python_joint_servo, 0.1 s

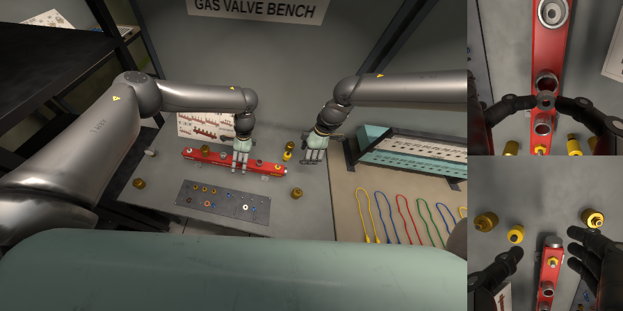R joints 109 44 -131 103 -61 8 -35, 517 -292 178, -1 1 -100, -100 -2 1, 55, tips 0 -37 144, 23 35 146, 0 36 147, -23 36 147. L joints 87 4 -108 77 -71 1 -27, 531 -21 122, 1 -1 -100, 98 -18 1, 19, tips 0 20 129, 23 -91 139, 0 -17 130, -23 -83 143. Torso joints 899. Base. Head 2 57. Camera 126 1 752, 54 2 -84, 4 -100 0
right.servo_j([1.906, 0.776, -2.280, 1.800, -1.057, 0.136, -0.614])
right.gripper.move(0.055)
right.move_thumb(0.000, -0.037, 0.144)
right.move_index(0.023, 0.035, 0.146)
right.move_middle(0.000, 0.036, 0.147)
right.move_ring(-0.023, 0.036, 0.147)
left.servo_j([1.514, 0.065, -1.890, 1.340, -1.234, 0.009, -0.464])
left.gripper.move(0.019)
left.move_thumb(0.000, 0.020, 0.129)
left.move_index(0.023, -0.091, 0.139)
left.move_middle(0.000, -0.017, 0.130)
left.move_ring(-0.023, -0.083, 0.143)
torso.move(0.899)
base.move(0.000, 0.000, 0.000)
head.move(0.043, 0.995)

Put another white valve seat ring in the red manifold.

right.servo_j([1.906, 0.774, -2.280, 1.799, -1.058, 0.137, -0.614])
right.move_thumb(0.000, -0.038, 0.144)
right.move_middle(0.000, 0.037, 0.147)
left.servo_j([1.507, 0.064, -1.895, 1.333, -1.227, 0.005, -0.469])
left.gripper.move(0.004)
left.move_thumb(0.000, 0.017, 0.127)
left.move_middle(0.000, -0.012, 0.128)
